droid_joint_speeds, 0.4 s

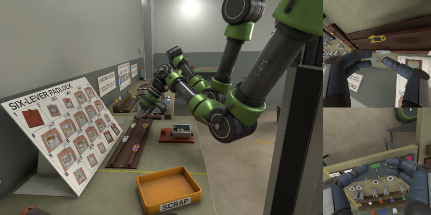R joints 47 9 121 -32 -101 -141, 331 -571 107, 0 0 -100, 17 98 0, 34, tips 0 -26 130, 12 25 131, -12 25 131. L joints -55 20 93 -38 -97 -58, 490 -222 65, 40 -44 -80, 47 85 -24, 21, tips 0 20 130, 12 -18 131, -12 -18 130. Torso joints 612. Base. Camera 330 602 372, 8 -95 -30, -100 -8 -2

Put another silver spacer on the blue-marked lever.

[0.00, 0.00, 0.00, 0.00, 0.00, 0.00, 0.73, 0.000, 0.000, 0.000, 0.000, 0.000, 0.000, 0.000, 0.000, 0.000, 0.10, 0.36, -0.52, 0.06, 0.52, -1.56, 0.83, 0.000, 0.000, 0.000, 0.000, 0.000, 0.000, 0.000, 0.000, 0.000, 0.000, 0.000, 0.000, 0.000]
